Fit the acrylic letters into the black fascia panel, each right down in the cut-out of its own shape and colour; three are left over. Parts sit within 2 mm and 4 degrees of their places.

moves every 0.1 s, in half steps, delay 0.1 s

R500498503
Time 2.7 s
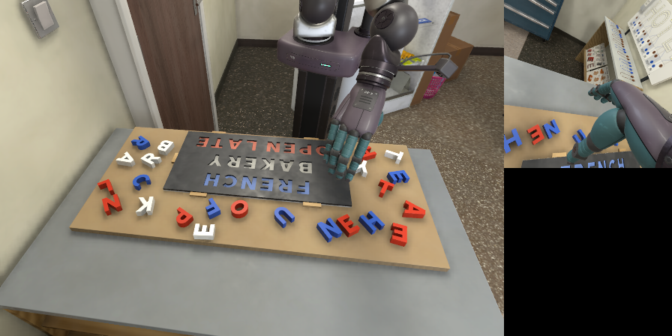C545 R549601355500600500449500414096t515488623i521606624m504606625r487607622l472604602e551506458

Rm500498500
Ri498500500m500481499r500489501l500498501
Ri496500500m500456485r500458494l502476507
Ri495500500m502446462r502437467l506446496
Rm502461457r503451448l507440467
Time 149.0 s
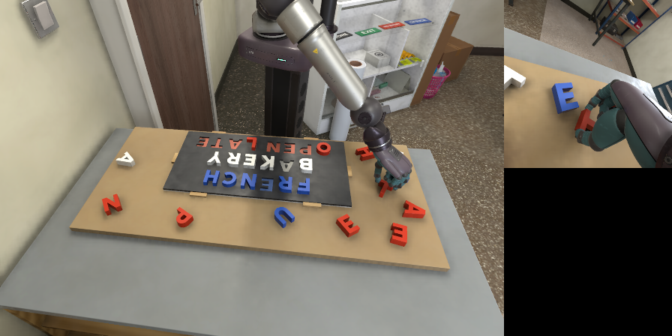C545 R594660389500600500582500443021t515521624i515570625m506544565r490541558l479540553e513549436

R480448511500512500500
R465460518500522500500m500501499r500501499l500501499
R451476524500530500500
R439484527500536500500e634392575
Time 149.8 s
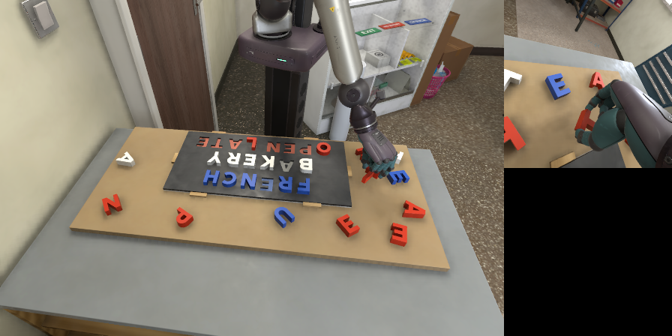C545 R582652395500600501565501424022t515521624i514570625m506545563r490543556l478542551e536525452

R408492527499554501500
R408494530499554501500
R409496531499554501500
R411498533499554501500
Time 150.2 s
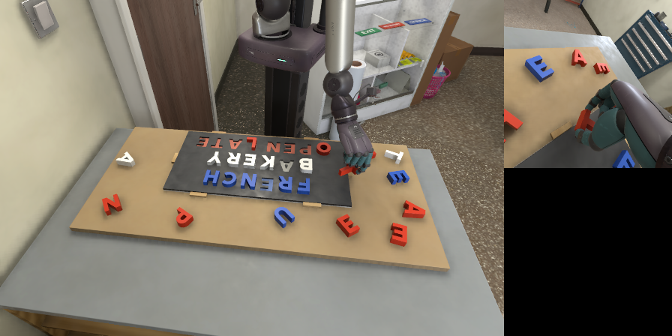C545 R568651399501600500540500408021t515521624i514570625m506545563r490543556l478542551e550520463

R412498534499552501500t500512498
R412498534500552503500
R411498535501552501500
R411498535501552501500
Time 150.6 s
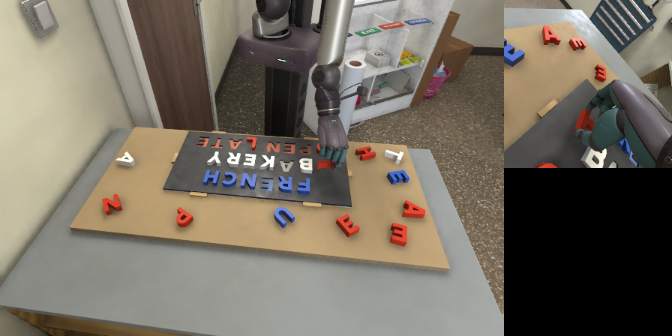C545 R554651404501600500512500401022t515521624i514570625m506545563r490543556l478542551e558520469

R411498535500554500500
R412500534499554501500
R412500534499552501500
R411498533499552501500
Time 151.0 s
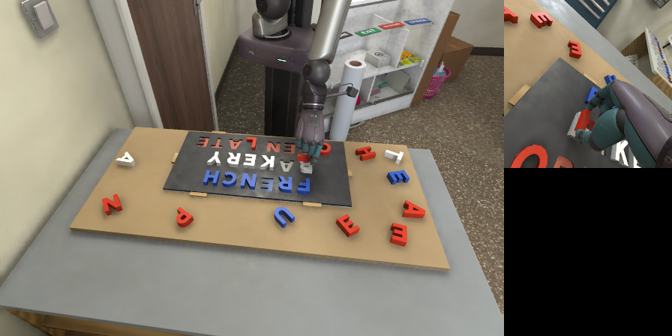C545 R540651409501600500483500401022t514521624i514570625m506545563r490543556l478542551e563521472

R411498533500552500500
R412498534500552500500
R412500534500552500500
R412498534501552501500
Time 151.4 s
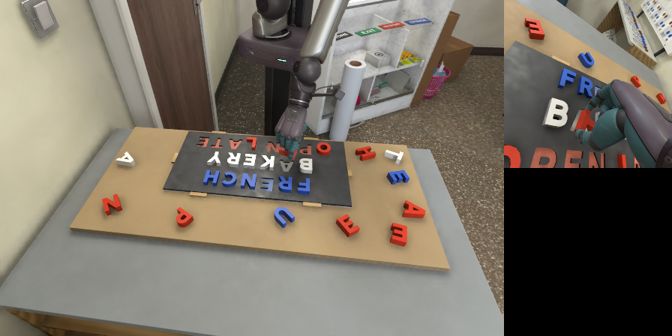C545 R526651414500600500456500410022t514521624i514570625m506545563r490543556l478542551e565523472

R414498533501554501500
R412498534501554501500
R412500534500554500500
R412500534499552501500
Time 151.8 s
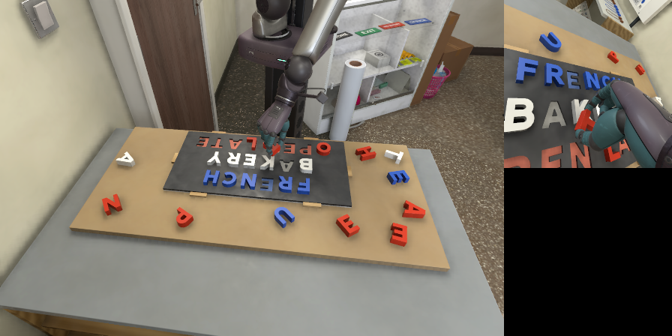C545 R513651419500600500432500427022t514521624i514570625m506545563r490543556l478542551e567525471

R412498534499552501500
R412498534500552500500
R412498534500552500500
R412498534500552500500
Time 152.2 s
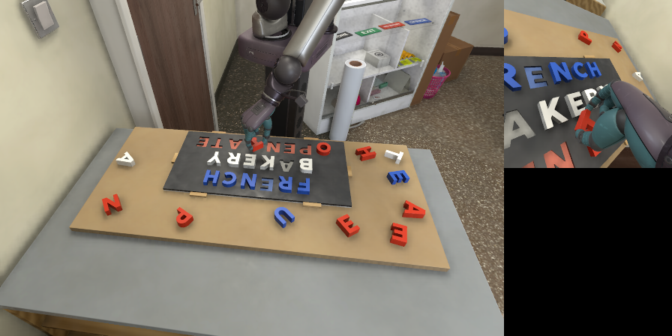C545 R497651424500600500412500452022t514521624i514570625m506545563r490543556l478542551e566529466

R412500534501552501500
R412500534500554500500e477526460
R415498534500552500500e473524459
R418498531500548500500e470522459
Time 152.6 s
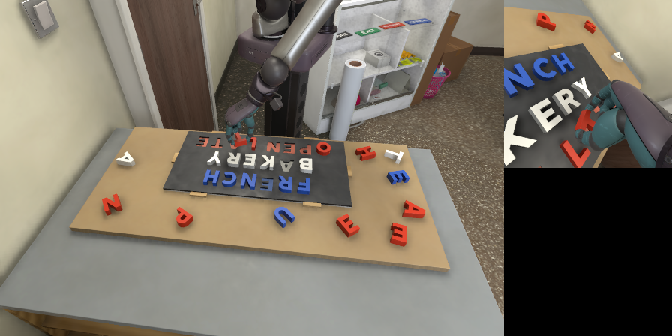C545 R484651429500600500402500479022t514521624i514570625m506545563r490543556l478542551e562533460

R426500528500542500500e473526462
R435504525501538501500e473526465
R448510521501532501500e476526467
R459514518501526501500e479526470
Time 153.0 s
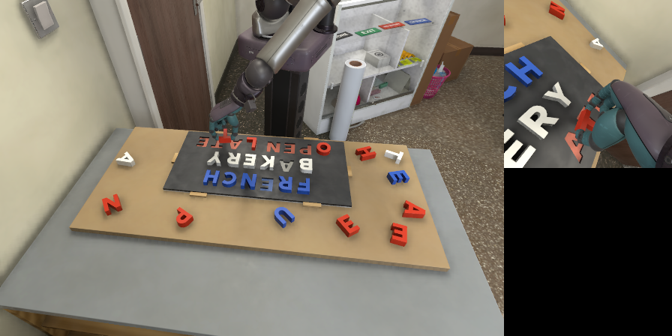C545 R473651433500600500400500500022t514521624i514570625m506545563r490543556l478542551e559535455

R469520514499518501500e483528475
R479524510499512501500
R486522508500508500500
R492518506
